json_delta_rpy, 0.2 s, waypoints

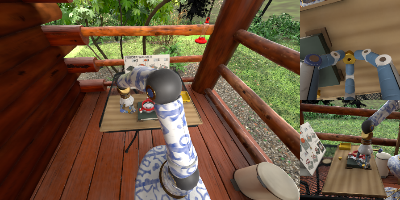R 474 203 805, 0 0 -100, 74 67 0, 21, tips 0 -20 146, 16 9 146, -15 9 146. Camera 19 137 1378, 67 -12 -73, -18 -98 0

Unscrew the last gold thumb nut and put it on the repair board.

{"arm": {"position": {"x": 0.3, "y": 1.2, "z": -23.3}, "rotation": {"roll": 0.5, "pitch": 0.0, "yaw": -22.5}, "grip": 0.04, "thumb": {"thumb_x": 0.0, "thumb_y": 8.1, "thumb_z": -3.4}, "index": {"index_x": -10.4, "index_y": -6.7, "index_z": -5.6}, "middle": {"middle_x": 9.0, "middle_y": -8.0, "middle_z": -6.0}}}
